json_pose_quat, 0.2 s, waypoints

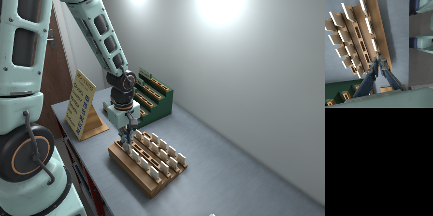R 323 110 956, 0 0 -100, -99 -11 0, 5. Base. Camera 84 -370 1511, 52 62 -58, 78 -62 5
{"arm": {"position": [0.323, 0.110, 0.956], "rotation": [0.000, -0.746, 0.666, 0.001], "gripper": 0.005}, "base": [0.000, 0.000, 0.000]}

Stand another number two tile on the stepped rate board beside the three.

{"arm": {"position": [0.331, 0.122, 0.974], "rotation": [-0.002, -0.744, 0.668, 0.003], "gripper": 0.000}}
